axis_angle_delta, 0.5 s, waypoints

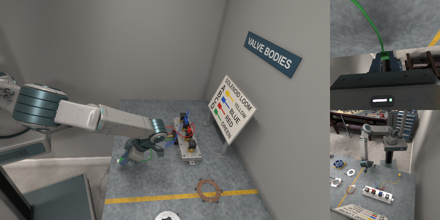R 430 -277 55, -49 29 -82, -47 -88 -3, 21. Base. Camera 314 -763 684, 42 69 -59, 88 -46 8

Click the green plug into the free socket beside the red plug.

position: 10.5 -1.2 9.2; rotation: -0.39 -0.92 0.04 35.9; gripper: 0.0
base: 0.0 0.0 0.0
